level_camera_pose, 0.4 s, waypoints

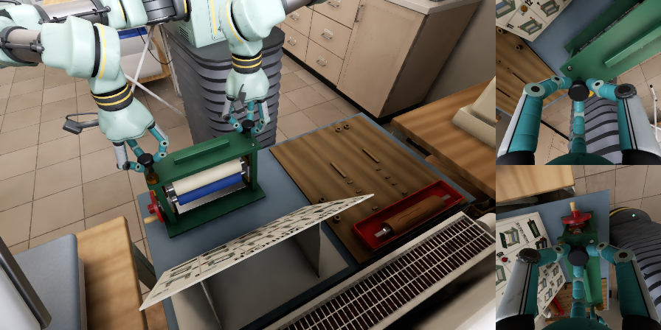R -232 399 371, 0 100 1, 25 -1 97, 28, tips 0 -22 145, 18 12 145, -19 11 145. L -7 399 481, 0 100 -1, -94 0 -34, 28, tips 0 22 146, 19 -8 145, -21 -10 145. Base. Camera 1369, -2 75 66, 100 2 0
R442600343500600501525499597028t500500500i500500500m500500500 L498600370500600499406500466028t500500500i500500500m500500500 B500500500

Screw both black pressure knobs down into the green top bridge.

R442600343500600501597500526013t500512494i484489491m516490492 L499600371501600500424500565013t500486493i483505492m517508492
